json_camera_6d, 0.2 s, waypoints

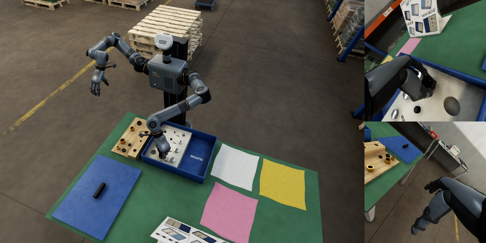R -570 -231 1401, -3 65 76, -38 69 -61, 96, tips 17 -13 122, 29 106 123, 6 107 125, -18 107 121. L -123 205 1222, -3 65 76, -63 -60 49, 18, tips 17 -22 123, 25 -68 125, 6 -45 63, -14 -43 57. Base. Camera 1985, 3 -65 -76
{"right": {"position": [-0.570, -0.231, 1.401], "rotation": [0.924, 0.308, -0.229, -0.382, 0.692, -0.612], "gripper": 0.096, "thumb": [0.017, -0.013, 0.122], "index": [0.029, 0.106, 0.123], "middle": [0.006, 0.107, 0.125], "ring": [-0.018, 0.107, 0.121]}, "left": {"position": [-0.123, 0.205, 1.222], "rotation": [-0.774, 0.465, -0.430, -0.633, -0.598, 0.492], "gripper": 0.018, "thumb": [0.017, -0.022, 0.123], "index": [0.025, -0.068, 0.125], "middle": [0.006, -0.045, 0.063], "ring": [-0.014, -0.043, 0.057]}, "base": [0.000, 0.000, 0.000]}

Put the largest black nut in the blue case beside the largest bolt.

{"right": {"position": [-0.569, -0.232, 1.401], "rotation": [0.924, 0.308, -0.229, -0.382, 0.692, -0.613], "gripper": 0.096, "thumb": [0.017, -0.013, 0.122], "index": [0.029, 0.106, 0.124], "middle": [0.006, 0.107, 0.125], "ring": [-0.018, 0.107, 0.121]}, "left": {"position": [-0.123, 0.207, 1.225], "rotation": [-0.774, 0.465, -0.430, -0.633, -0.598, 0.492], "gripper": 0.003, "thumb": [0.020, -0.038, 0.120], "index": [0.024, -0.052, 0.120], "middle": [0.006, -0.045, 0.063], "ring": [-0.013, -0.043, 0.057]}, "base": [0.000, 0.000, 0.000]}
